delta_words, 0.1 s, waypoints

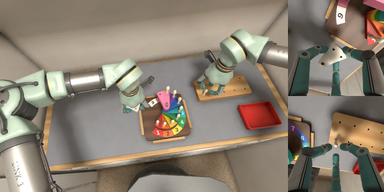R 248 572 308, 0 100 0, 99 0 -17, 24, tips 0 -20 146, 17 10 147, -17 10 147. L -69 582 235, 0 100 0, 93 0 -37, 41, tips 0 26 146, 26 -15 146, -25 -14 146. Base. Camera 683, -5 90 43, 100 5 0

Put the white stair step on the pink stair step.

R left 1 up 1 tipaway 0 close 1t500501500i500500500m500500500 L right 20 up 27 away 3 ccw 30 close 14t500489496i483510493m515508494 B500499500
